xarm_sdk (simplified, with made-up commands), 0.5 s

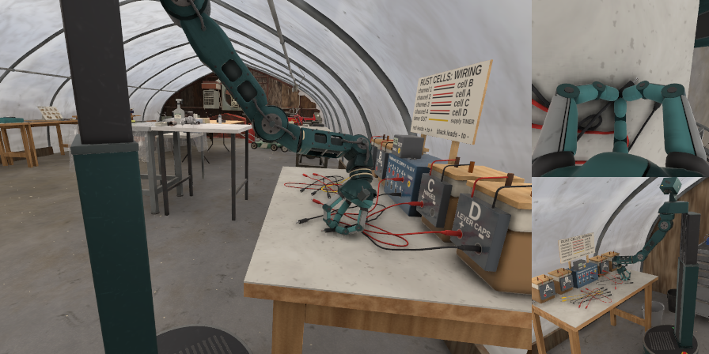R 389 -228 5, -51 14 -85, -18 95 26, 7, tips 0 -12 136, 11 6 135, -10 6 136. Base. Camera -135 -694 327, 52 81 -25, 84 -54 2
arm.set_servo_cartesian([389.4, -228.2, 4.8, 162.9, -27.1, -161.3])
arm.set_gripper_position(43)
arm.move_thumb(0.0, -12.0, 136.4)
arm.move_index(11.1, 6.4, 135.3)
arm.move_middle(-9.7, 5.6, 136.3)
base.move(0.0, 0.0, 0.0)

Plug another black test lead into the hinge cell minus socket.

arm.set_servo_cartesian([387.5, -227.5, 37.4, 159.9, -30.8, -160.0])
arm.set_gripper_position(0)
arm.move_thumb(0.0, -5.2, 132.6)
arm.move_index(4.3, 2.8, 131.2)
arm.move_middle(-2.8, 1.6, 131.6)
